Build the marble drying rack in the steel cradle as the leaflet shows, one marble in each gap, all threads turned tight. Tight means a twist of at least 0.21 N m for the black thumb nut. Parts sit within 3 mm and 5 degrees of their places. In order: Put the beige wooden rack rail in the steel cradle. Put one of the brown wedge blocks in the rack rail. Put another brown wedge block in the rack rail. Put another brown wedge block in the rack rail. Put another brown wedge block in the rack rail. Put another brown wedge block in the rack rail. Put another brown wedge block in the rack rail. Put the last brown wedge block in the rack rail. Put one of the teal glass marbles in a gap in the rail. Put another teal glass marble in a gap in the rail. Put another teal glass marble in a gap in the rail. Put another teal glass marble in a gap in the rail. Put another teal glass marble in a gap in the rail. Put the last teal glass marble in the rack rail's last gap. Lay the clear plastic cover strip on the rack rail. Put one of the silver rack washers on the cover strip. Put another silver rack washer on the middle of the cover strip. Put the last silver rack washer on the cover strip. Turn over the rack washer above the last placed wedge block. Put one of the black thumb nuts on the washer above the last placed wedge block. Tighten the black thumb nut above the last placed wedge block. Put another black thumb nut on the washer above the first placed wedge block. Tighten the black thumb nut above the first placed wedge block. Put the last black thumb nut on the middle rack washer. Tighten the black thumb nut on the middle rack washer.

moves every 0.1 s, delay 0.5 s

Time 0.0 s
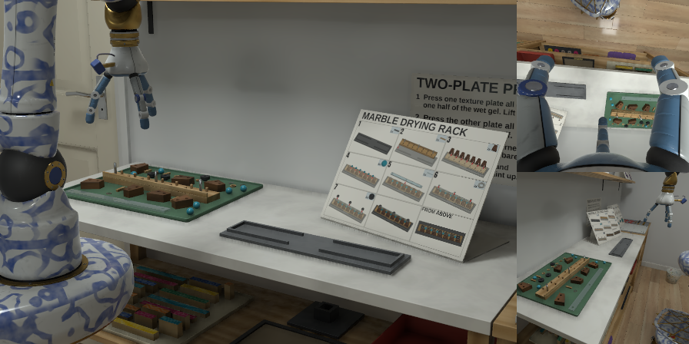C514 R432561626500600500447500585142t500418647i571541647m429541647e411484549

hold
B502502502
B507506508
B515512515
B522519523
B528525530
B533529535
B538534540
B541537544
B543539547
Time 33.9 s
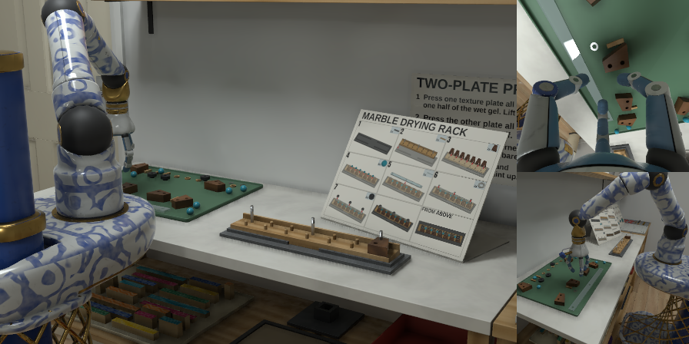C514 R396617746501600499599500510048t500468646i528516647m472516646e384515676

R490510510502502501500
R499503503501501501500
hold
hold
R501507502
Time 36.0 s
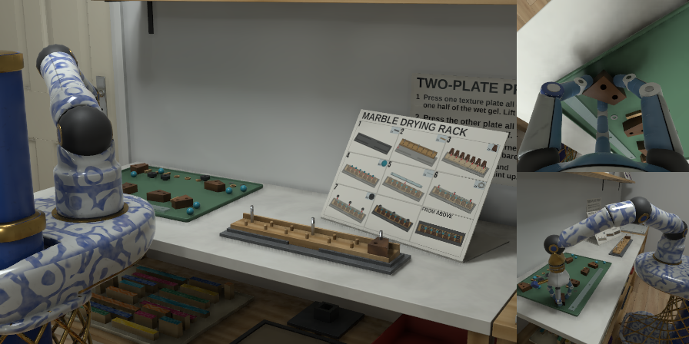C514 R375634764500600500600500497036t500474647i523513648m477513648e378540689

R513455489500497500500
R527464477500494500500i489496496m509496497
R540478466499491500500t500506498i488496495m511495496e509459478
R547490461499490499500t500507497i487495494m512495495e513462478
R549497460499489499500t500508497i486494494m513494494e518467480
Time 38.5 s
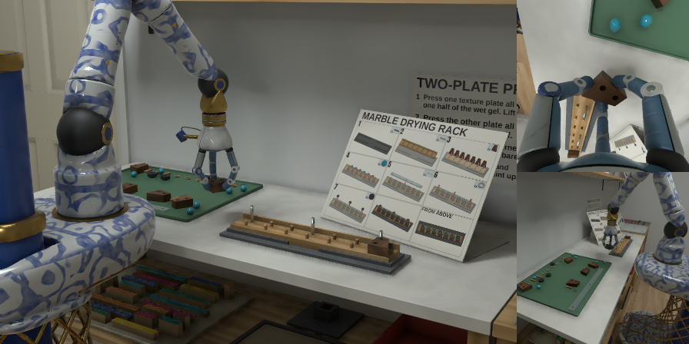C514 R478614680500600499573500568035t500475645i522512646m478512646e429494652

R550500460499489499500
R550500460500489499500e532515490
R549500460500489499500
R549500460500489499500
R550500460500489499500m514495495
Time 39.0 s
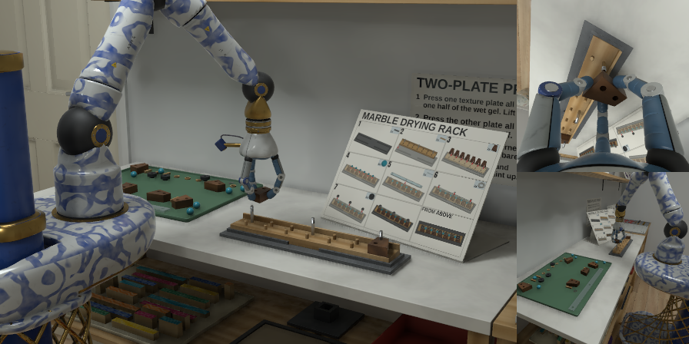C514 R505614658500600499558501582035t500475645i522513646m477513646e445497647

R550500460500490499500
R548502461500490499500
R545505463500490499500
R534512473500493499500
R521517484500496499500
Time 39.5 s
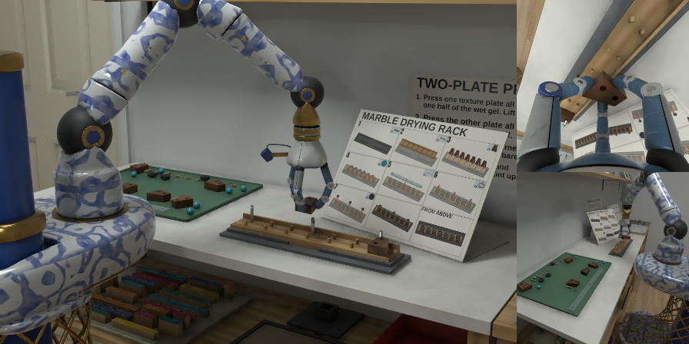C514 R535614634500600499537501593035t500475645i522513646m477513646e464507639

R509512494
hold
hold
R500499501500500499500m515495494
hold
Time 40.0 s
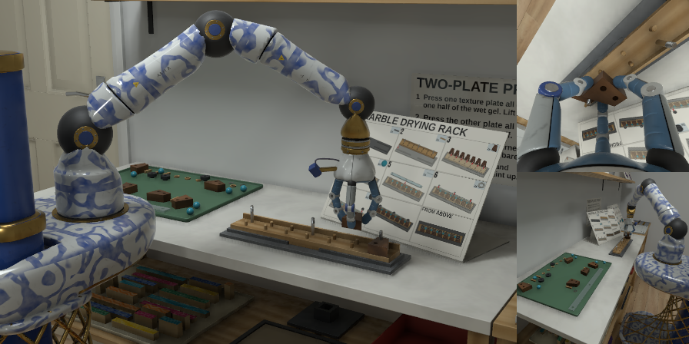C514 R553620619500600499525501597035t500475645i522513646m477513646e479521629

R499501500
R497504500500504500500
R496508501500508500500
R498510501500506500500
R499510500
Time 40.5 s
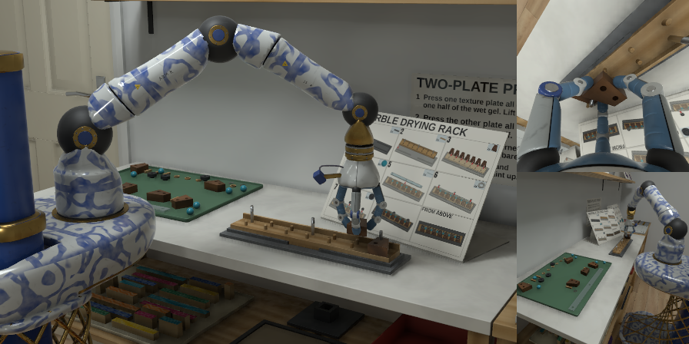C514 R553620619501600499525501597035t500476645i522513646m477513646e480522629

R500509500
R500507500
R500507500
R499507500
R499506500
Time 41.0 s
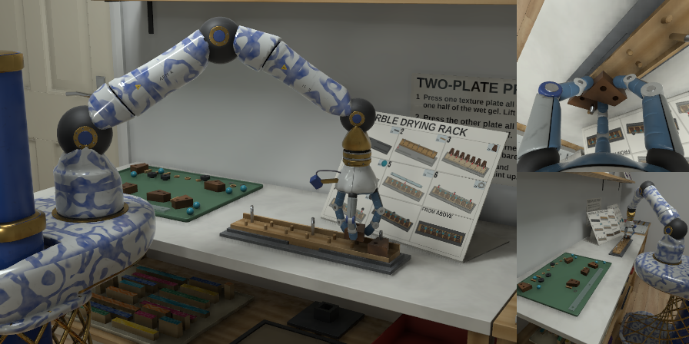C514 R552625620501600499532501595035t500476645i522513646m477513646e480523630

R500505500
hold
hold
hold
Rt500504499i489497496m512496496
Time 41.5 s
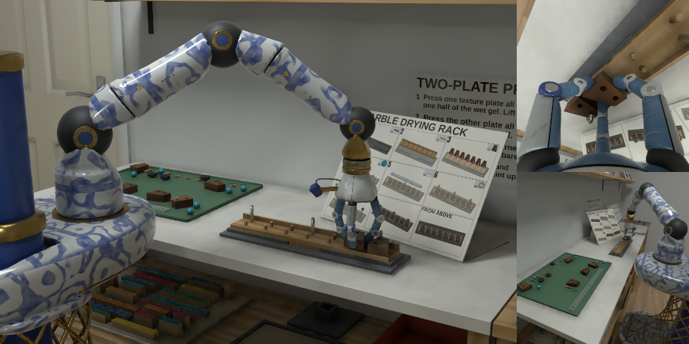C514 R552628620501600499532501595035t500476645i522513646m477513646e481525630

R500501500t500501500i496499499m504499499
Rt500499500i501500500m499500500
Rt500499500i501501500m499501500
Rt500498500i501501500m499501500
R500501500t500498500i502501500m498501500
Rt500497500i502502500m497502500
Rt500498500
Ri501501500m497502500
